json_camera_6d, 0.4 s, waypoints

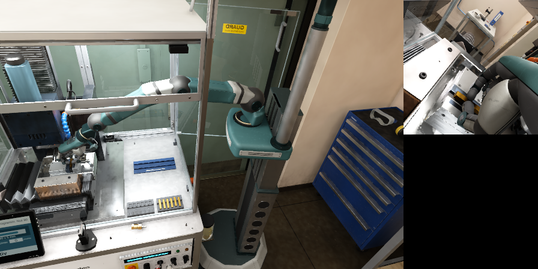R -559 125 1091, -19 82 55, -96 -2 -29, 0, tips 18 35 106, 20 54 108, 6 44 63. Base. Camera 1958, 7 -79 -62
{"arm": {"position": [-0.559, 0.125, 1.091], "rotation": [0.225, 0.579, -0.784, -0.956, -0.022, -0.291], "gripper": 0.000, "thumb": [0.018, 0.035, 0.106], "index": [0.020, 0.054, 0.108], "middle": [0.006, 0.044, 0.063]}, "base": [0.000, 0.000, 0.000]}

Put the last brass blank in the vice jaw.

{"arm": {"position": [-0.559, 0.129, 1.094], "rotation": [0.225, 0.579, -0.784, -0.956, -0.023, -0.291], "gripper": 0.000, "thumb": [0.019, 0.042, 0.103], "index": [0.020, 0.046, 0.104], "middle": [0.006, 0.044, 0.063]}, "base": [0.000, 0.000, 0.000]}
